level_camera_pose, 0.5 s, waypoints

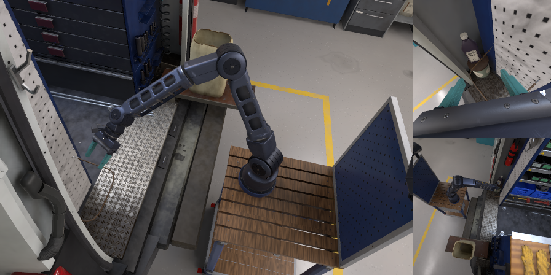R -385 1108 681, -50 62 -60, -75 4 66, 80. Camera 2241, 7 80 60, 100 -9 0
R404777420450562440425504566080

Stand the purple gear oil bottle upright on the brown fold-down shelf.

R377789371455548425414500551080
